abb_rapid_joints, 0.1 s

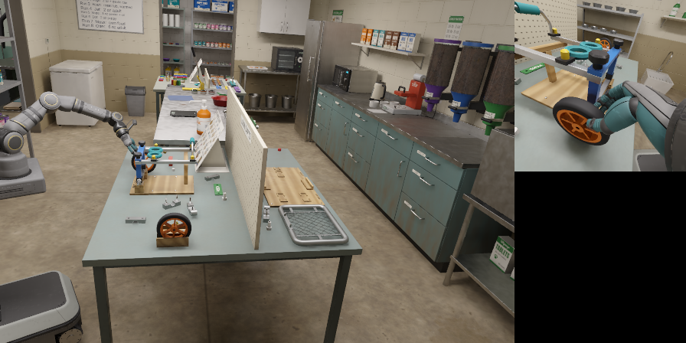R joints -34 53 -40 73 -20 58 145, 618 -59 127, 53 -22 -82, -41 -91 -1, 19, tips 13 23 105, 18 54 105, 4 54 105. Torso joints 581. Base. Camera 57 -1894 831, 55 74 -38, 82 -56 8
MoveAbsJ [-34.1,53.4,-40.2,72.9,-20.3,58.1,145.3], vmax, fine, tool0;
g_MoveTo 18.8;
Set_thumb [13.0,22.9,104.7];
Set_index [18.4,54.2,105.1];
Set_middle [4.0,54.4,104.9];
Set_torso [581.4];
Set_base [0.0,0.0,0.0];

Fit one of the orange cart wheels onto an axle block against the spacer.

MoveAbsJ [-34.1,51.8,-41.1,76.4,-21.0,55.6,145.1], vmax, fine, tool0;
g_MoveTo 4.1;
Set_thumb [14.5,41.4,99.2];
Set_index [16.8,43.3,101.2];
Set_middle [3.5,47.4,102.4];
Set_base [0.0,-0.1,0.0];
